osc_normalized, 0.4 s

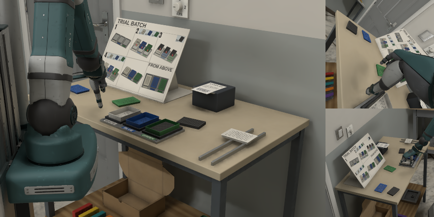R 147 490 65, 14 22 -97, 7 97 23, 58, tips 15 -3 125, 15 97 125, 6 43 75. Base. Camera 249 -1015 581, 7 93 -35, 100 -8 0

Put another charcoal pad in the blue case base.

[-0.420, 0.398, 0.000, 0.006, -0.067, 0.277, -0.34, -0.001, -0.023, 0.000, -0.001, 0.023, 0.000, 0.000, 0.000, 0.000, 0.000, 0.000, 0.000]
